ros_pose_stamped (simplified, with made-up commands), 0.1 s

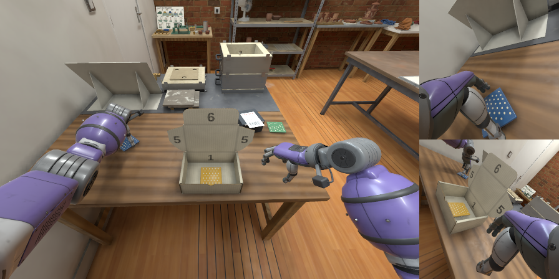R 516 -121 863, 5 6 -100, 66 74 8, 67, tips 15 6 124, 24 88 126, 6 88 125, -10 40 66. L 604 530 772, -1 0 -100, -43 -90 0, 96, tips 16 9 124, 24 -103 125, 7 -103 125, -10 -40 66. Base. Head 14 45. Camera 168 19 1309, 69 17 -71, 23 -97 0
right_pose: {position: {x: 0.5156, y: -0.1206, z: 0.8627}, orientation: {x: 0.355, y: 0.934, z: 0.038, w: 0.014}}
right_gripper: {position: 0.0668}
right_thumb: {thumb_x: 0.0149, thumb_y: 0.0059, thumb_z: 0.1243}
right_index: {index_x: 0.0235, index_y: 0.0876, index_z: 0.1256}
right_middle: {middle_x: 0.0060, middle_y: 0.0877, middle_z: 0.1250}
right_ring: {ring_x: -0.0097, ring_y: 0.0403, ring_z: 0.0657}
left_pose: {position: {x: 0.6044, y: 0.5298, z: 0.7721}, orientation: {x: 0.975, y: -0.223, z: -0.003, w: 0.002}}
left_gripper: {position: 0.0960}
left_thumb: {thumb_x: 0.0156, thumb_y: 0.0092, thumb_z: 0.1240}
left_index: {index_x: 0.0242, index_y: -0.1031, index_z: 0.1252}
left_middle: {middle_x: 0.0067, middle_y: -0.1032, middle_z: 0.1252}
left_ring: {ring_x: -0.0101, ring_y: -0.0403, ring_z: 0.0660}
base: {forward: 0.0000, left: 0.0000, turn_left: 0.000}
head: {pan: 0.236, tilt: 0.784}

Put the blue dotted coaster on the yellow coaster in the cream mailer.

right_pose: {position: {x: 0.5153, y: -0.1205, z: 0.8629}, orientation: {x: 0.355, y: 0.934, z: 0.038, w: 0.014}}
right_gripper: {position: 0.0669}
right_thumb: {thumb_x: 0.0150, thumb_y: 0.0060, thumb_z: 0.1244}
right_index: {index_x: 0.0233, index_y: 0.0875, index_z: 0.1257}
right_middle: {middle_x: 0.0060, middle_y: 0.0879, middle_z: 0.1250}
right_ring: {ring_x: -0.0097, ring_y: 0.0403, ring_z: 0.0650}
left_pose: {position: {x: 0.6043, y: 0.5297, z: 0.7577}, orientation: {x: 0.975, y: -0.223, z: -0.001, w: 0.000}}
left_thumb: {thumb_x: 0.0156, thumb_y: 0.0094, thumb_z: 0.1242}
left_index: {index_x: 0.0241, index_y: -0.1031, index_z: 0.1254}
left_middle: {middle_x: 0.0067, middle_y: -0.1031, middle_z: 0.1253}
left_ring: {ring_x: -0.0101, ring_y: -0.0401, ring_z: 0.0658}
base: {forward: 0.0000, left: 0.0001, turn_left: -0.001}
